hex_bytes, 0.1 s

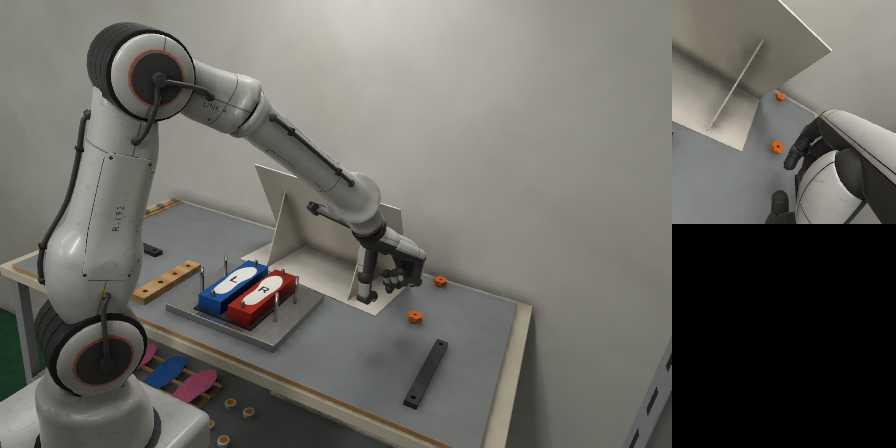R 161 562 942, 7 100 -4, 71 -2 70, 18, tips 24 38 154, 25 94 156, 9 62 106, -14 57 94, -30 55 85. Base. Camera 683, 4 39 92, 99 -11 0

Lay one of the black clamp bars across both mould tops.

79380E80D8218138E0DDE800800800800800800800800800800800800800800800800800800
